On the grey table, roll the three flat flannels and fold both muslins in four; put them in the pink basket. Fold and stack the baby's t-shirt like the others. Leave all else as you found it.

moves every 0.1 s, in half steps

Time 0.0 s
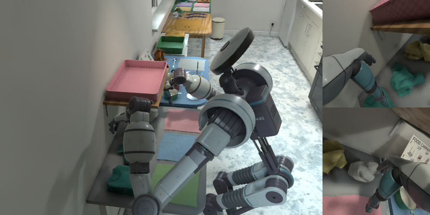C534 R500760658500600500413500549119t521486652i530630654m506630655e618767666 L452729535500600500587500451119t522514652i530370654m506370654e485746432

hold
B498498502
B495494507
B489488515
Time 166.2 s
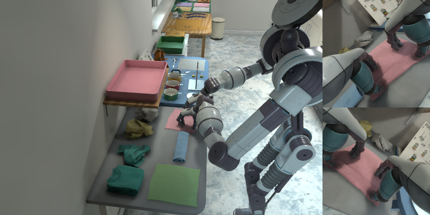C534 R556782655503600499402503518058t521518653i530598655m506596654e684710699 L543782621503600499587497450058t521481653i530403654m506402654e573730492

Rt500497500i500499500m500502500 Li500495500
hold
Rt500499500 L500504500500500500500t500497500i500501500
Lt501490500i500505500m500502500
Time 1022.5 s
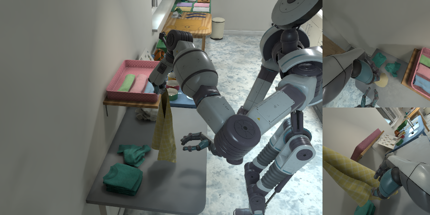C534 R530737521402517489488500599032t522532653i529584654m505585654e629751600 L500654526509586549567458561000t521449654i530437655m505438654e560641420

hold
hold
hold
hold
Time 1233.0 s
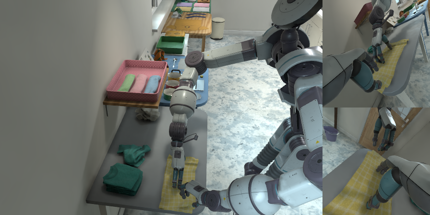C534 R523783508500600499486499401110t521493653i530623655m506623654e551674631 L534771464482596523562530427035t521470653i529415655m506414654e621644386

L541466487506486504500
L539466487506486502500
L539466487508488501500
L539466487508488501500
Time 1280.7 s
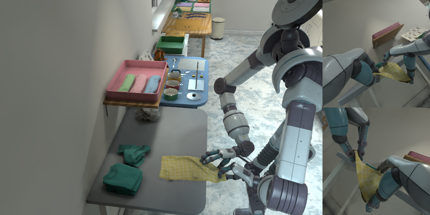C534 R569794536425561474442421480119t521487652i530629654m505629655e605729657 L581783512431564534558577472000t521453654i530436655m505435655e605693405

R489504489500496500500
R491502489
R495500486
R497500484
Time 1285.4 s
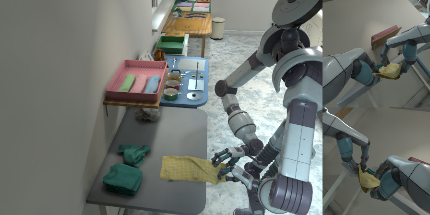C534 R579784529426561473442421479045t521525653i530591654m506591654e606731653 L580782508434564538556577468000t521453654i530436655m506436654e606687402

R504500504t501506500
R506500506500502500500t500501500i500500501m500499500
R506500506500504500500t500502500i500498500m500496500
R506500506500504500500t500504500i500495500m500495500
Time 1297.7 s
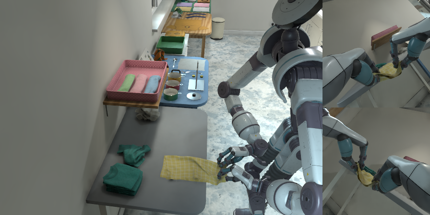C534 R584785532424562478441421483000t521545654i531562655m505563654e611734654 L580781508434564538556577468000t521453654i530436655m506436654e633689396

Le534504498
Le536502498
Le536504500
Le536504500
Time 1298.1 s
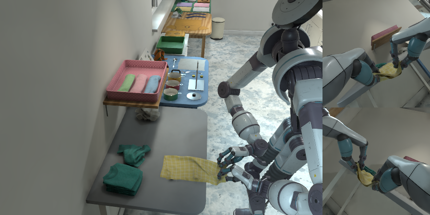C534 R584785532424562478441421483000t521545654i531562655m505563654e612734654 L580782508434564539556577468000t521453654i530436655m506436654e640689396

Le538504499
Le540506501
Le540506501
Le540504501
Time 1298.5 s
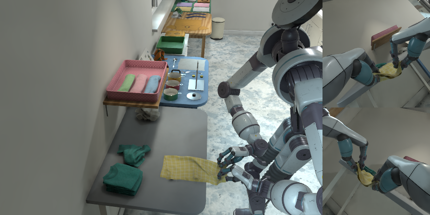C534 R585785532424562478441421483000t521545654i531562655m505563654e611734654 L580782508434564539556577468000t521453654i530436655m506436654e648691396

L500500498e542504503
Le544506505
Le543508507
Le547508509
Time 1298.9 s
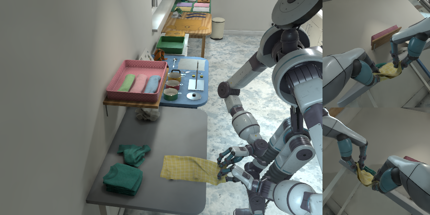C534 R585785532424562478441421483000t521545654i531562655m505563654e612734654 L580782508434564539556577468000t521453654i530436655m506436654e656692397

Le549508511
Le549510513
Le549510513
Le555508514
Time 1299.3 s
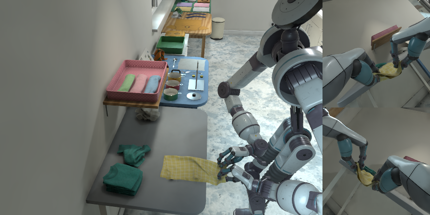C534 R585785532424562478441421483000t521545654i531562655m505563654e611734654 L580782508434564539556577468000t521453654i530436655m506436654e666694399

Le553510518
L502500500e552512521
Le550512521
L502502500e554512522
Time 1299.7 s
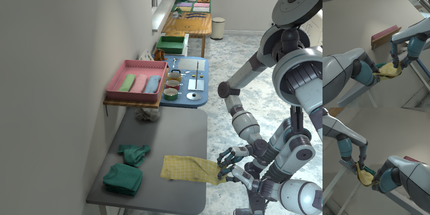C534 R585785532424562478441421483000t521545654i531562655m505563654e612734654 L580782508434564539556577468000t521453654i530436655m506436654e677696403

Le552512524
Le552512526
Le550512529
Le548512529
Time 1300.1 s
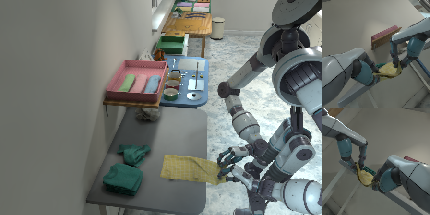C534 R585785532424562478441421483000t521545654i531562655m505563654e611734654 L580782508433564539555577468000t521453654i530436655m506436654e687698408

Le546512529
Le544512529
R496494502500502498500 L498496500498500498500e544510531
R486480505502504494500 L488486499496498494500e546506531
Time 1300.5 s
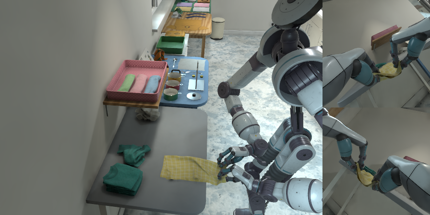C534 R584785533424562479440421483000t521545654i531562655m505563654e611734654 L580781508434564539556577468000t521453654i530436655m506436654e696701414

R480468507503506488500 L480478499493494490500e540504527
R476462508505508484500 L476472500493494488500e538504527
R474460508505508484500 L476470500493494488500
R472458506503508484500 L474470500495494488500
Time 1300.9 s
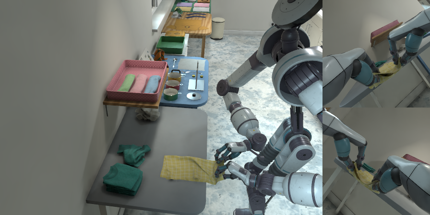C534 R580778534430570484432428484000t521545654i531562655m505563654e610731657 L575777508438571533562571467000t521453654i530436655m506436654e704702420

R470460508503508484500e485486509 L474470502495496486500
R468460508501506482500e479480513 L470466504495498484500
R467460510501502480500e475474520 L466462504495498480500
R465460510498500478500e476472524 L464462504494498478500
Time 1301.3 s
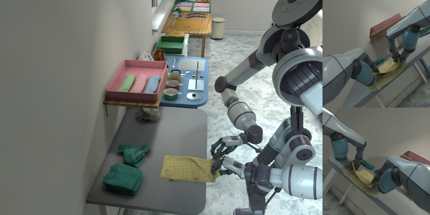C534 R574770536439578487423438486000t521545654i531562655m505562654e606727660 L570770509446578530570562466000t521453654i530436655m506437654e712708432

R465462510498500478500e476470524 L464460506494500478500
R463460511498500478500e475470522 L464460506495500480500
R463460511498500478500e473468520 L462460505494500478500
R463460511498500478500e471468520 L462462503494498478500
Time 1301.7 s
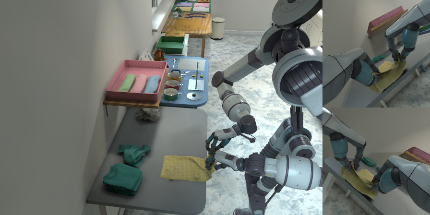C534 R567763538452587486414451486000t521546654i531562655m506562654e601721664 L563763510458587527579550463000t521453654i530436655m506437654e713720449

R463460511498500478500e471466516 L460460505494498478500
R463460511500500478500e471464516 L462460505494500478500
R465458510500502478500e471464512 L464458504494500478500
R466456508498502478500e471466510 L466458502494498478500
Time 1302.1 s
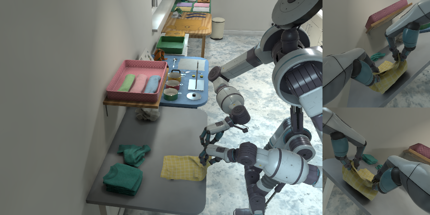C534 R561755539466593485408464487000t521546654i531562655m506561654e595714667 L556755511471593524585536462000t521453654i531436655m506437654e701732456

R468456506498502478500e470468506 L466456502494498478500
R470456506500502478500e470468504 L468454502494498478500
R470454506500502478500e468466502 L468452502494498478500
R470454506500502478500e468468500 L468454502494498478500
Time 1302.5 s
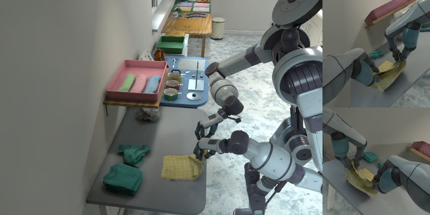C534 R555746540480597485403479488000t521546654i531562655m506561654e589708668 L551746512485597521590522463000t521453654i531436655m506437654e682740456

R470454506499504480500e468468500 L468456504495498480500
R470454506499504480500 L468454504495498480500
R470454506500502478500 L470452502494498478500
R470454506500502478500 L470452502494498478500
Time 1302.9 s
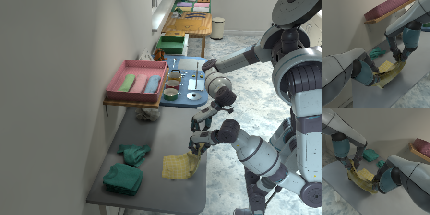C534 R551737541495599484401493490000t521546654i531562655m506561654e583702668 L546737513499598518593508463000t521453654i531436655m506437654e659744453

R470454506501502480500 L470454502494498478500
R474454506501502480500 L472454502494498478500
R478452506501502480500e472466494 L476452502495500480500
R482452503499502484500e474468494 L482450501495500486500e400474471
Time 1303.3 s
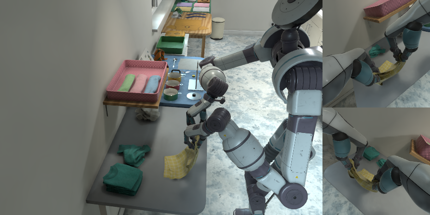C534 R546727542508598484401507491000t521546654i531562655m506561654e578696667 L542728513513598514593493464000t521453654i531436655m506437654e636743451

R488450503499502488500e476470494 L486450501495498490500e414460448
R494450502499502490500 L492450499497498490500e423450437
R496448502501502492500 L494448498499498490500e428446439
R496450502501502492500 L496450498499500490500e432442443
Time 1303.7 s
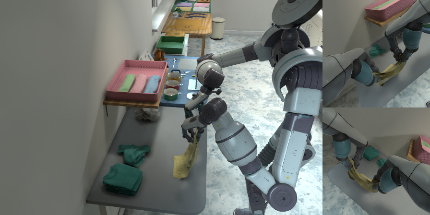C534 R545717542515597483401514492000t521546654i531562655m506561654e573690665 L540717513519597513593486466000t520453654i531436655m506437654e620735441

R494452502501502490500 L494450498497500492500e434440444
R494450502499502490500 L494448498497498492500e436438448
R496450502499502492500 L496450500499498492500e438436450
R498450502499502492500 L496450500499498490500e443432452
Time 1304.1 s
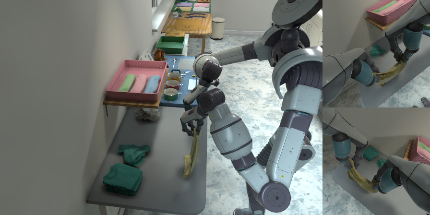C534 R545707542521596482402520493000t521546654i531562655m506561654e569686664 L540707514524596511592480467000t520453654i531436655m506437654e607723431

R498450500501504490500 L498450498499498490500e445430456
R496448500501502490500 L496446498499498492500e447428458
R496452500499502490500e476452498 L496450498499498490500e451428459
R496450500499502492500e476436506 L496450498499500490500e453426463
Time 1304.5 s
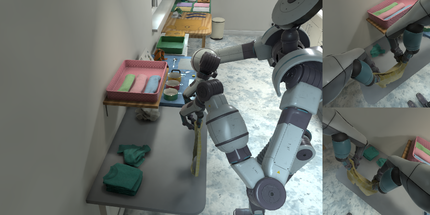C534 R545697542527594481404526494000t521546654i531562655m506561654e565680662 L540697513530595510591474468000t520453654i531436655m506437654e596709423

R496452502500502494500e480442503 L496452500499500492500e462432469
R500474502 L498474500e479460481
hold
hold
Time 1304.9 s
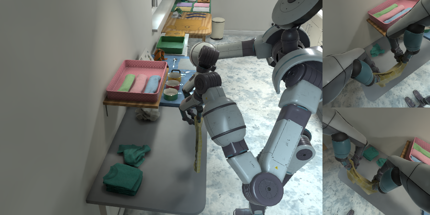C534 R545691542529594481404529495000t521546654i531562655m506561654e562672662 L540691513534594510590471469000t520453654i531436655m506437654e590701419

hold
hold
hold
hold
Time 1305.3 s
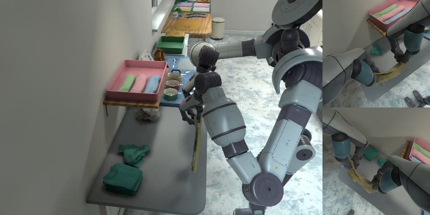C534 R545691542529594481404529495000t521546654i531562655m506561654e562672662 L540691513534594510590471469000t520453654i531436655m506437654e591701419

hold
hold
hold
hold
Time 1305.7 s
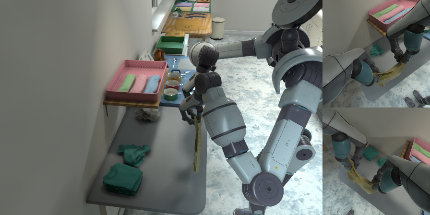C534 R545691542529594481404529495000t521546654i531562655m506561654e562672662 L540691513534594510590471469000t520453654i531436655m506437654e591701419

hold
hold
hold
hold
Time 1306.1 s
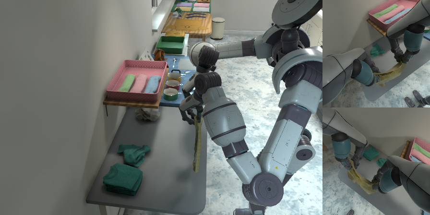C534 R545691542529594481404529495000t521546654i531562655m506561654e562672662 L540691513534594510590471469000t520453654i531436655m506437654e591701419

hold
hold
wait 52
R494510502500500502500 L496512498500500502500e511492485
R492520503502500506500 L492520499500500506500e522486474
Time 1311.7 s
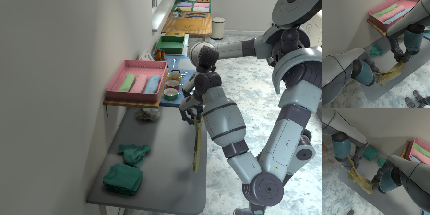C534 R544691542529594481404528494000t521546654i531562655m506561654e563672662 L540691513533594510591471469000t520453654i531436655m506437654e591700418

R490526503503500508500 L490526499501500508500e528482470
R492524503503500510500 L490524499503500510500e528482472
R490526505501500508500 L490526499503500510500e527492478
R490526505501500508500 L488528499501500508500e525502486
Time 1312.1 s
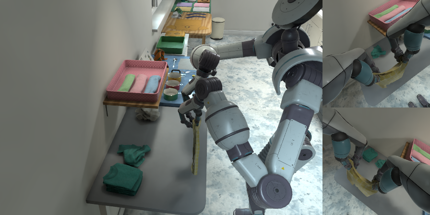C534 R543696542524595482403523495000t521546654i531562655m506561654e564675663 L538696513528595511592477468000t520453654i531436655m506437654e596698413

R486524505503500510500 L486526501501500508500e522506493
R484524505503500510500 L484524501501502510500e520506495
R482528505503500508500 L484526499501502510500
R480522503503498508500 L482524499499502510500
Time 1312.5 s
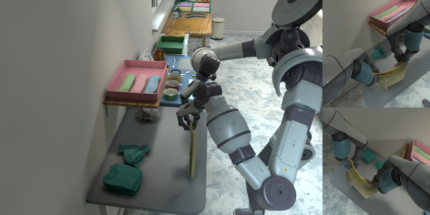C534 R540701543519597483402518494000t521546654i531562655m506561654e565676665 L535701514522597512593482467000t520453654i531436655m506437654e599700413

R480522505505498510500 L480524499499500510500
R482524505505500510500 L482526501499500508500
R482524505503500510500 L482524499501502508500
R482524505503498508500 L482524499501502510500
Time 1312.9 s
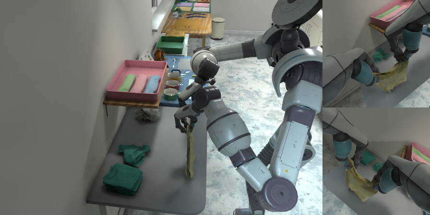C534 R536705543513598485401512494000t521546654i531562655m506561654e566677665 L531705515517598511593488467000t520453654i531436655m506437654e602701413

R482524505503498508500 L480524499499502510500
R480524505503500510500 L480526499499502510500
R478524506503500510500 L478524500499500510500
R478526507503500510500 L478526500501500508500
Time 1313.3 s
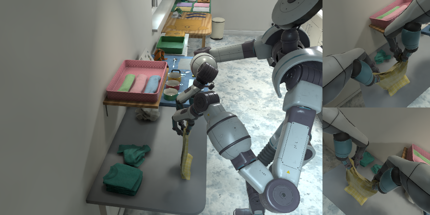C534 R532710544507599486400506493000t521546654i531562655m506561654e567679666 L527710515511599511594494466000t520453654i531436655m506437654e604703413

R478524507503500510500 L478524500501500510500
R478524507503500510500 L478526500501500510500
R478526507503500508500 L478526500501502510500
R478526507503500508500e507502508 L478526498501502510500
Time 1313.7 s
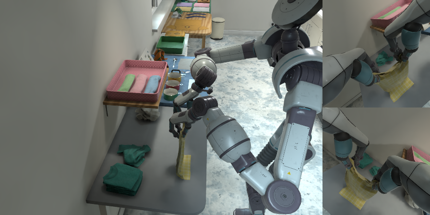C534 R528714544502599488400501493000t521546654i531562655m506561654e569681667 L523714516505599512594499466000t520453654i531436655m506437654e607706414

R476526508503498510500 L476526498499500510500
R476524508503498510500 L476526498499500510500
R478526507503500510500 L476528500501500510500
R478524507503500510500 L478526500501500510500
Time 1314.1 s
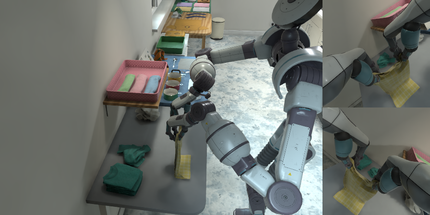C534 R523719545496599489400495492000t521546654i531562655m506561654e570682667 L518719516499599513594505465000t520453654i531436655m506437654e609708415

R478524507503500510500 L478526498501500510500
R476526508501500510500 L478526498499502510500
R476526508501500510500 L476526498499502510500
R476526508503500510500 L476526498501500510500
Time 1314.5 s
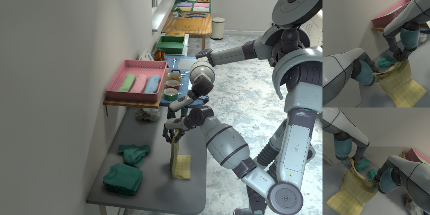C534 R518724545489599489401489491000t521546654i531562655m506561654e571685668 L514724517493599513593511465000t520453654i531436655m506437654e611711416

R478526507503500508500e504504504 L476528498501500510500
R478526507503500508500 L476528498501500508500
R476526508503500510500 L476528498501500508500
R477528510503500510500 L476528498501500508500
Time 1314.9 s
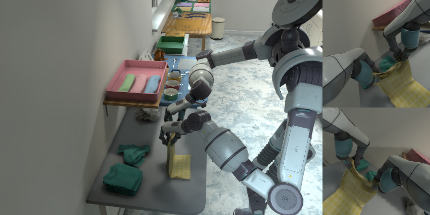C534 R514728546484598490402483491000t521546654i531562655m506561654e572686668 L509728518488598515592517465000t520453654i531436655m506437654e613714418

R477528510501500508500 L476530498501500510500
R477526510501502508500 L476528500501500510500
R476528508501502508500 L476528498499500508500
R476528508503500508500 L476528498499500508500
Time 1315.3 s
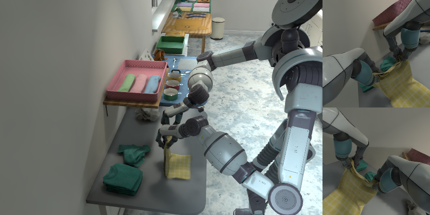C534 R509733547479597490403478492000t521546654i531562655m506561654e574689668 L504734519483597515591522465000t520453654i531436655m506437654e615717420

R474526508503500510500e504506502 L476528498501498510500
R477526510503500510500e504506502 L478530498501498508500
R477528510501502508500e506508500 L478528498501500508500
R477528510501502508500 L476528498501500510500
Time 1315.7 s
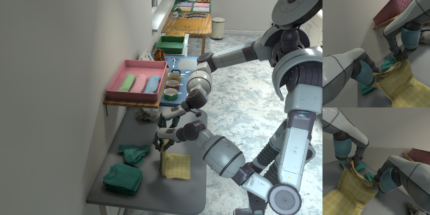C534 R504738548474596491404473491000t521546654i531562655m506561654e575691668 L500738519478596516590527466000t520453654i531436655m506437654e616720423

R476528508503500508500 L476530498501500510500
R478530507503500508500 L476530498499500508500
R476526508501500510500 L476528498499500508500
R479526509501502508500 L478526498501500508500
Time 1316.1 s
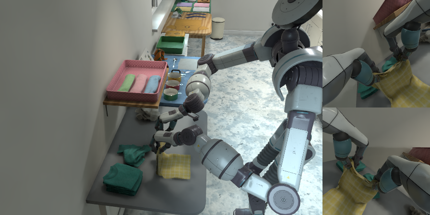C534 R499743548469595491406468491000t521546654i531561655m506561654e576693667 L495743520472595517589532466000t520453654i531436655m506437654e617723426

R487518509502502506500 L486520497
R494508504
R498502504
hold
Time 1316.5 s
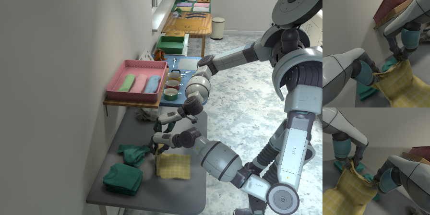C534 R498745548466594492406466492000t521546654i531561655m506561654e576695666 L493745520471594518588534467000t520453654i531436655m506437654e618724427

hold
hold
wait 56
R508508503500500502500 L507510491498500504500
R516514503500500504500e506506506 L517516491
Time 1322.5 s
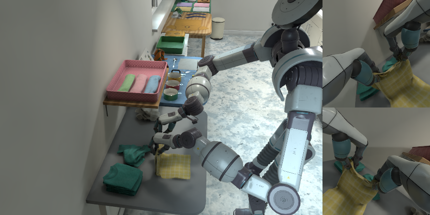C534 R498746548466594491407465492000t521546654i531561655m506561654e577695666 L494746520469594518587535467000t520452654i531436655m506437654e619724427

R522518502502500506500 L523520490500500506500
R522516502502500506500 L521516491500500506500
R522518500502500506500 L522518493498500506500
R522520502502502506500 L522518493498498506500
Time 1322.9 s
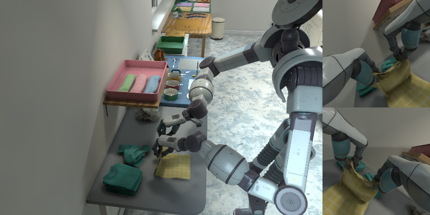C534 R503749548462592492408462492000t521546654i531561655m506561654e579698667 L498749519466592518586538467000t520452654i531436655m506437654e625726427

R522518502502502506500 L521518491
R522518502 L521520491500500506500
R522518500502500504500 L522518493
R522520502502500506500e512512501 L524520492498500506500
